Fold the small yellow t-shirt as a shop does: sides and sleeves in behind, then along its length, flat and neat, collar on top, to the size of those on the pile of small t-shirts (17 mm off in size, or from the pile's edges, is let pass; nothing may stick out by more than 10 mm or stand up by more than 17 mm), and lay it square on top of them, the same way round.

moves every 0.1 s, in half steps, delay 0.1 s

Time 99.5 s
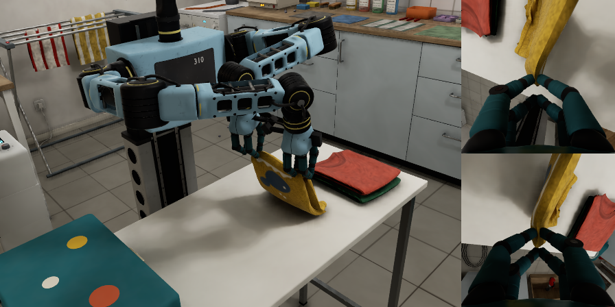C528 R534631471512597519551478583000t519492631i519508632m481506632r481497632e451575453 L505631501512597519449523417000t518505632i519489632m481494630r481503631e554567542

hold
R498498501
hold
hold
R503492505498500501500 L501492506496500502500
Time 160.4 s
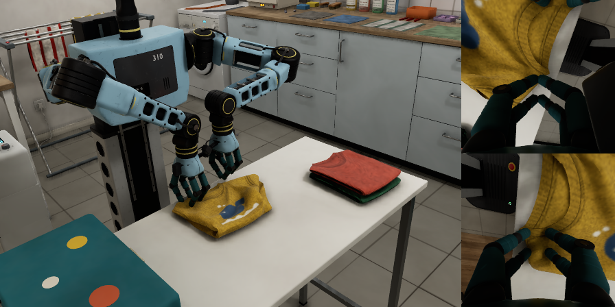C528 R461667504498600490581496441021t519481631i519518631m481519631r481481631e416566468 L486661528500600500419500559000t519506630i519493631m481494630r481506631e536598585

R498506501t500499500
hold
Ri500503501 Lr500496498
hold
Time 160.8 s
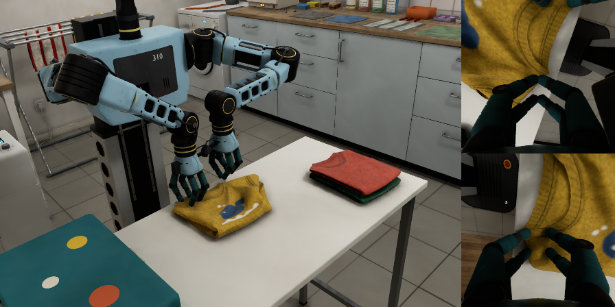C528 R461667504500599488581493441021t518481630i519519631m481519632r481481631e416566469 L486661528500600500419500559000t519506630i519493631m481494630r481506630e536598585

hold
R496506502t500503501i500495500m500494500r500505500
R495506503 Lm500503498
R493506504t500504501i500494500m500493500r500505500 Lt500499499
R491506505t500505500i500494499m500493499r500505500 Lr500497498
Rt500505500i500494499m500493499r500505500
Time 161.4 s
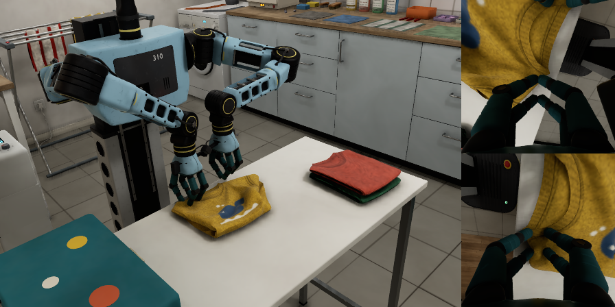C528 R460666504500599488581493441013t518486631i519515632m481514632r481486631e416565469 L486661528500600500419500559000t519507630i519493631m481493630r481506630e536598585

R493506504t500505500i500494500m500493499r500505500
R495506503t500505500m500493499r500506500
R495506503t500505500i500495500r500506500 Lm500503499
Rt500505500i500498499m500494499r500506499
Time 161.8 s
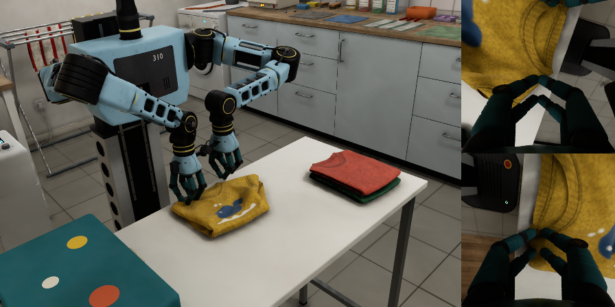C528 R460666504500599487580492441005t518491631i519512632m481510632r481490632e416565469 L486661528500600500419500559000t519507630i519494631m481493630r481507630e536598585

Rt500505500m500494499r500507499
Rt500505500m500496499r500507499
Rt500506500m500498499r500507499
Ri500499500r500508499
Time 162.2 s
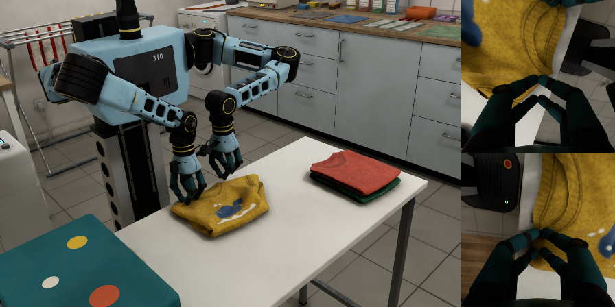C528 R459666505500599487581492441000t518496632i519512631m481511632r481493632e416565469 L486661528500600500419500559000t519507630i519494631m481493630r481507630e536598585

Rt500512493i500480491m500477489r500521488
Rt500523484i500463477m500460474r500536473
Rt500530475i500454461m500451457r500545456
Rt500528478i500456463m500453458r500545457
